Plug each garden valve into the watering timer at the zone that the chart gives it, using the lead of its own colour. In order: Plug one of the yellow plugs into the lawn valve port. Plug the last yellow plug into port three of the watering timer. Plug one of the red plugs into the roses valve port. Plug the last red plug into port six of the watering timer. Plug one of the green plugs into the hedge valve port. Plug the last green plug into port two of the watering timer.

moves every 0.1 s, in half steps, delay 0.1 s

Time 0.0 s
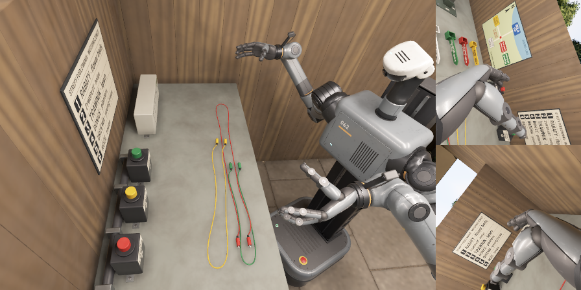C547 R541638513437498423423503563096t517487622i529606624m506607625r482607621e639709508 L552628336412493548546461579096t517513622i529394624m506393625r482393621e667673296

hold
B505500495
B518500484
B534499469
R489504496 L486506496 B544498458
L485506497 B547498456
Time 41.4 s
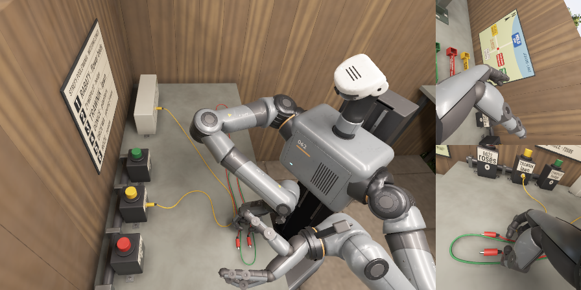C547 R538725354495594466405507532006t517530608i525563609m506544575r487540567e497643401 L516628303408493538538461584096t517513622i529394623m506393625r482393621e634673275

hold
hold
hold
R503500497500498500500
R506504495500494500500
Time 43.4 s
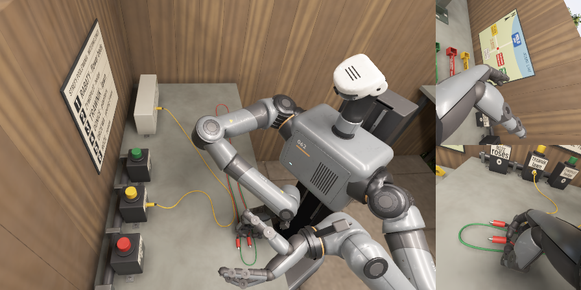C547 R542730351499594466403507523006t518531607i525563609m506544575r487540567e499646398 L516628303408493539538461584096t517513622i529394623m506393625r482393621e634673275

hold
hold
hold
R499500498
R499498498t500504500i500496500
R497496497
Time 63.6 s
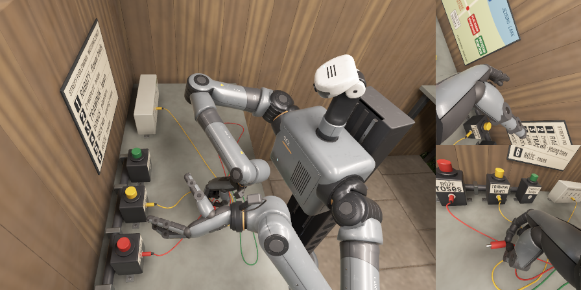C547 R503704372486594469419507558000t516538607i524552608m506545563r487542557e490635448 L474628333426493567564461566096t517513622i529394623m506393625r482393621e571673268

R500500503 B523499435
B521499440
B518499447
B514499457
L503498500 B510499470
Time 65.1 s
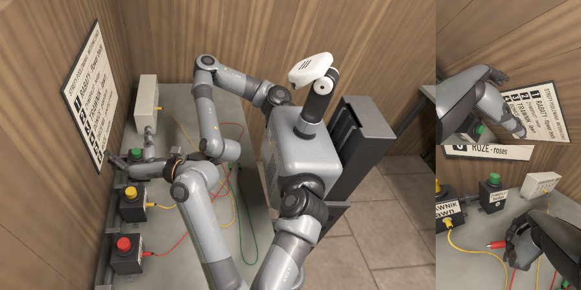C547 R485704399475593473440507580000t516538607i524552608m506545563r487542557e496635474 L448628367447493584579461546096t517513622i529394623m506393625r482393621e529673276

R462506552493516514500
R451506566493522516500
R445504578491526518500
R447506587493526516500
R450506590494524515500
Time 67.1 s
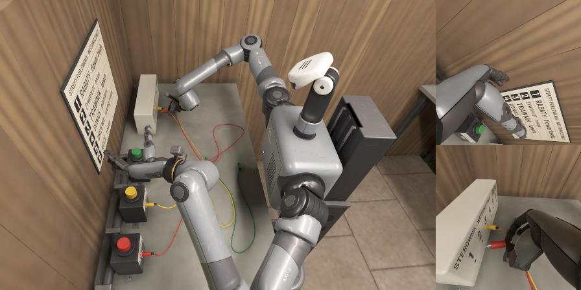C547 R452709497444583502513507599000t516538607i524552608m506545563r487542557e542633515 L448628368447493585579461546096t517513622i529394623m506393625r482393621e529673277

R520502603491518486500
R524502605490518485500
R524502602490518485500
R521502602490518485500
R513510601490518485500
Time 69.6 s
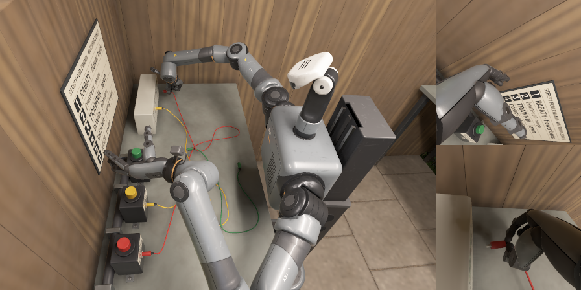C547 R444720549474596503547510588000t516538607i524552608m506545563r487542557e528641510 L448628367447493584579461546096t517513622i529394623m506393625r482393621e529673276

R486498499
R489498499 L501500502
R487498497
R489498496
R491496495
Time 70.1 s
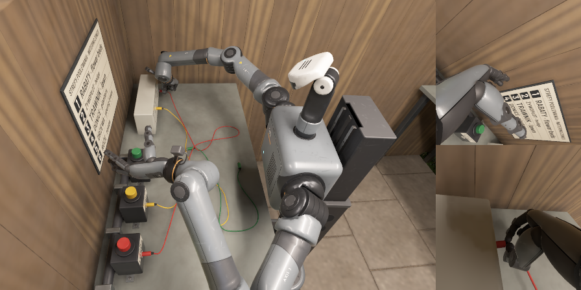C547 R439720549474596504547509588000t516538607i524552608m506545563r487542557e522643508 L448628367447493584579461546096t517513622i529394623m506393625r482393621e529673276

R488496492
R489498493500498500500 L499500498
R491500495 L497500497
hold
R491500495
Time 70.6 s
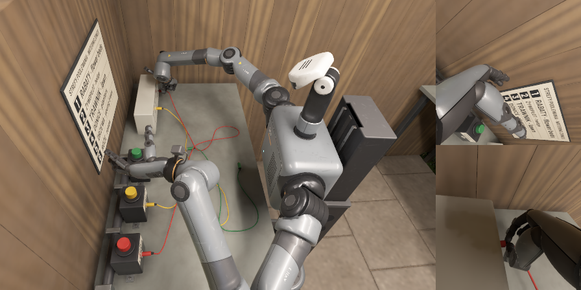C547 R439720548474597504547509588000t515538607i524552609m506545563r487542557e521644507 L449628368447493585580461546096t517513622i529394623m506393625r482393621e529673276

hold
hold
R488500495
R484500493
R480498491
R478498489
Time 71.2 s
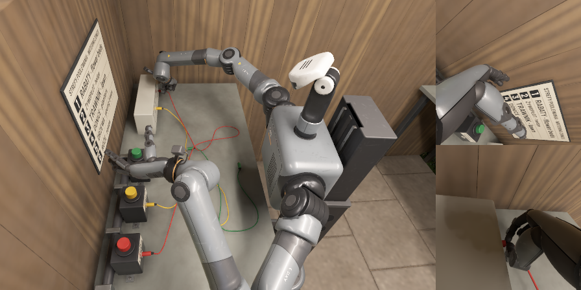C547 R438720548474597504548509587000t515538607i524553609m506545563r487542557e521644506 L449628367447493585580461546096t517513622i529394623m506393625r482393621e529673276

R478500489
R477500488
R473500486
R472498484
R472498484
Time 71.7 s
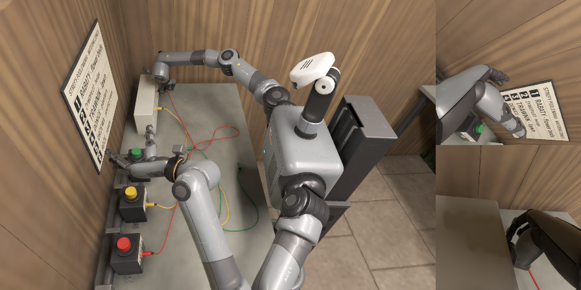C547 R437720548475597504548509587000t515540607i525554609m506545563r487542557e518645505 L449628368447493585580461546096t517513622i529394623m506393625r482393621e529673276

L493504495
Ri499487492r500501500
R480498485
hold
hold
R489498493
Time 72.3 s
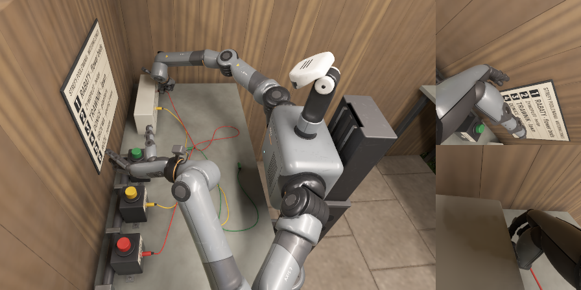C547 R436720548475597504548509587000t513541606i525555610m506545563r486543557e518646505 L449628368447493585580461546096t517513622i529394623m506393625r482393621e529673276

R499500498
R503500500
R504500502
R504500502 L498500501
R504500502 L498500504
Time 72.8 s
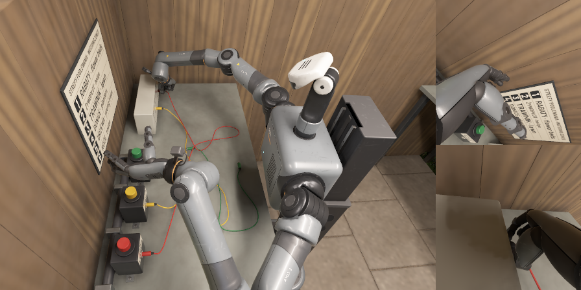C547 R436720548474596504547509588000t514540606i525554610m506545563r486543557e520645506 L448628367447493584579461547096t517513622i529394623m506393625r482393621e530673276

L500500503
R504500502
L501498502
hold
hold
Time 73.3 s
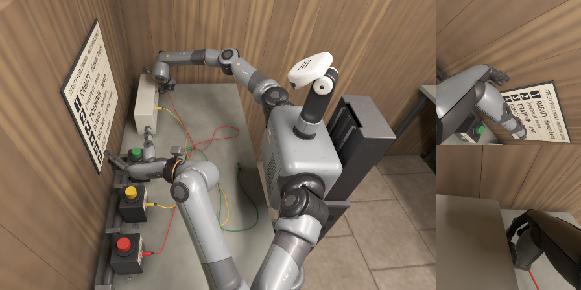C547 R437720549474596503547509588000t515539606i524553610m506545563r486543557e520645506 L448628367447493584579461547096t517513622i529394623m506393625r482393621e529672276

R503500500500502500500t504509496i499490493 L502500499
Rt504505498i500494495m500499503r500499502
R501498502500500500500t503497500i500503498m500498507r500499505
Rt503492501i501509499m500499507r500497507 L502498499
Rt502491501i501510500m500499508r500498507
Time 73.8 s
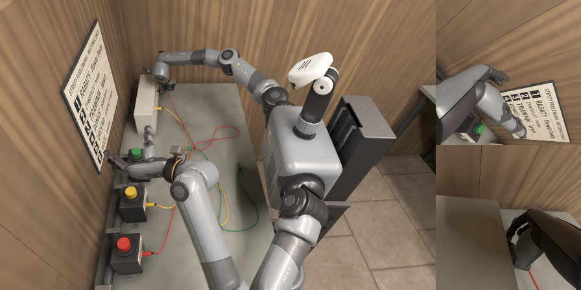C547 R437720549474597504547509588000t515538607i524553609m506544566r487542559e520645506 L448628368447493584579461546096t517513622i529394623m506393625r482393621e529673276

R500500500t502492501i501508501m500500506r500499505
R497500497i500503501r500500503 L499502498
R496500498
Rt501500500r500500501 L502500499
Rt500502500
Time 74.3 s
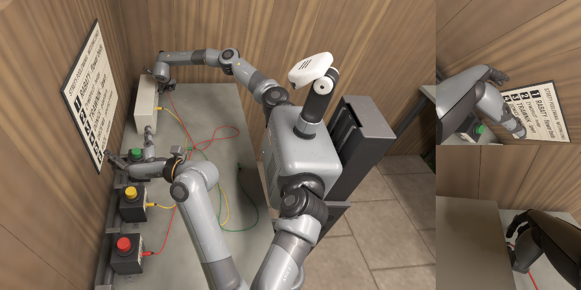C547 R437720549474596504547510588008t518528608i525563609m506543575r487540566e520645506 L448628367447493585579461546096t517513622i529394623m506393625r482393621e529673276

R502500499t499502500
hold
hold
R514476501
R531454503
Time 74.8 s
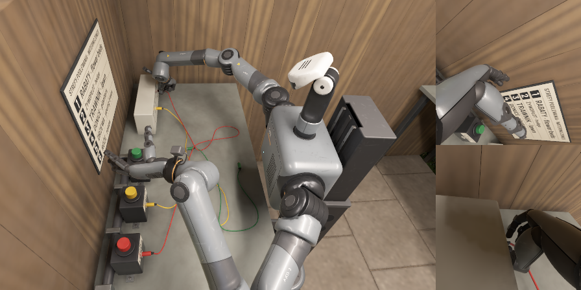C547 R437720549474596504547510588007t517530608i525563609m506543575r487540567e520645506 L448628367447493585579461546096t517513622i529394623m506393625r482393621e529673276

R558452504 L503498500
R578462498500502503500
R576480466505510509500
R563496428508518516500
R546506405509522521500
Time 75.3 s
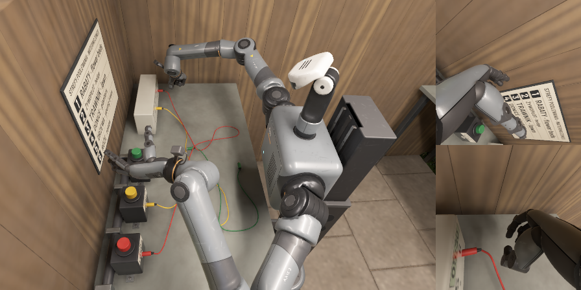C547 R452710546470595506550510586006t517530608i525563609m506543575r487540567e538635514 L449628368447493585579461546096t517513622i529394623m506393625r482393621e529673276

R534508397511524522500
R530508398511526522500
R533508398508526522500e488492495
R537508397504526517500e482496494
R537506400501524514500e478504495
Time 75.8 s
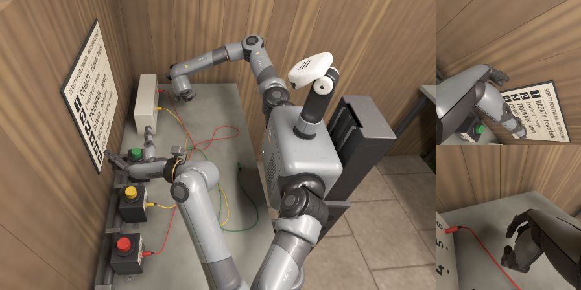C547 R463711520454586524565514574006t517530608i525563609m506543575r487540567e543632515 L448628367447493585579461546096t517513622i529394623m506393625r482393621e529673276

R543508401499524511500e474506493
R545508404494524508500e472504492
R546506405489524506500e471504490
R546504405488524505500
R550504407487524503500 L500500500
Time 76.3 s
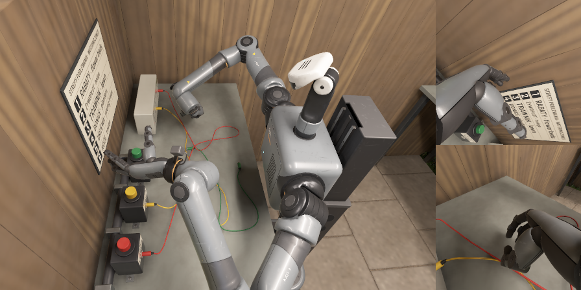C547 R476712492452582532580525555006t517530608i525563609m506543575r487540567e535633512 L448628367447493584579461546096t517513622i529394623m506393625r482393621e529672276

R555506409487524503500
R556506410485524504500
R559506411485522504500
R561506414484522505500
R565506416484524505500
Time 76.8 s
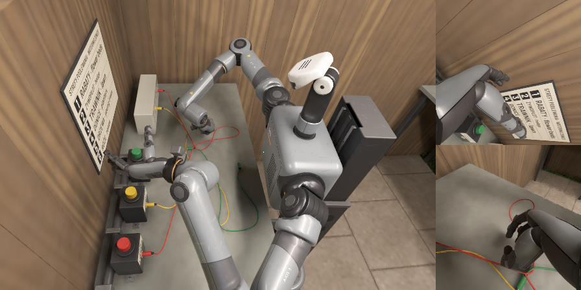C547 R492714467455583532588534534006t517530608i525563609m506543575r487540567e528636510 L448628367447493584579461546096t517513622i529394623m506393625r482393621e529673276

R567506417485524504500e470506486
R568506419486522501500e464506478
R568506419487524497500
R569506420489526493500
R570506425491526486500
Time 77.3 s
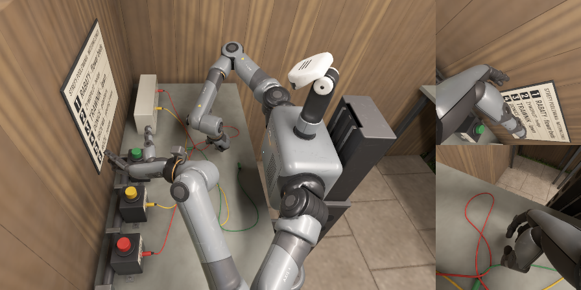C547 R509715448459586531591539511006t517530608i525563609m506543575r487540567e520638505 L448628367447493584579461546096t517513622i529394623m506393625r482393621e529673276

R571506429494526479500
R569506433495526475500
R568506434497526471500
R566510438497524471500
R559518446497522474500
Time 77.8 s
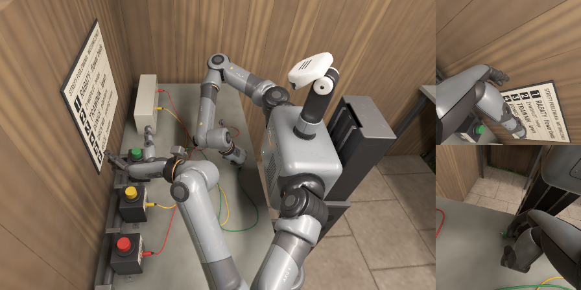C547 R530717428487593535597519485006t517530608i525563609m506543575r487540567e506650493 L448628367447493584579461546096t517513622i529394623m506393625r482393621e529673276

R540536467498516481500
R523546487497510490500
R509532498
hold
R502502499500500500500
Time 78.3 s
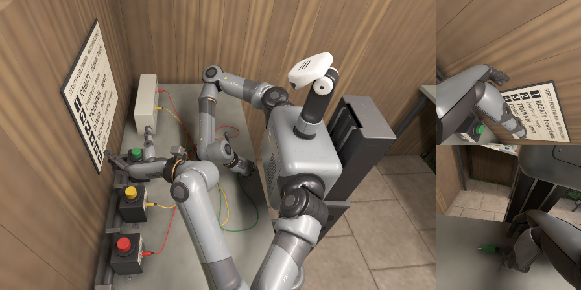C547 R539725422502594534596508475006t517530608i525563609m506543575r487540567e504657491 L448628368447493585579461546096t517513622i529394623m506393625r482393621e529673276

hold
hold
R498500501
R497502505
R496502508
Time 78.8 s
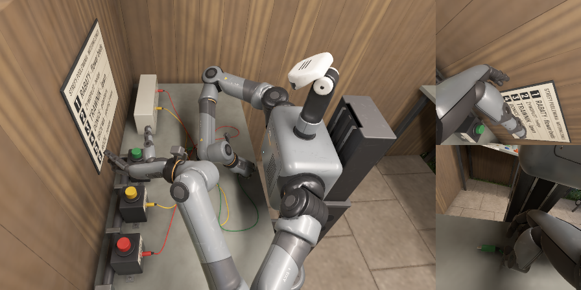C547 R539725422502594534597508475006t517530608i525563609m506543575r487540567e504658491 L448628367447493584579461546096t517513622i529394623m506393625r482393621e529673276

R496504508500498500500
R496504508
R496506508
R498506510
R498506510
